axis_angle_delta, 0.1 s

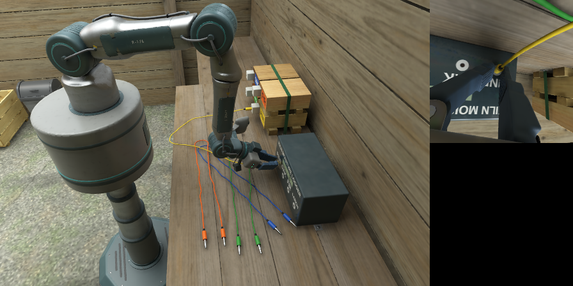R 603 -191 61, 83 -2 -56, 11 98 14, 15. Camera 192 -873 810, 20 74 -65, 96 -29 -4

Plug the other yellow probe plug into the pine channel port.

position: 0.1 0.0 -0.1; rotation: 0.12 -0.89 0.43 0.2; gripper: 2.1
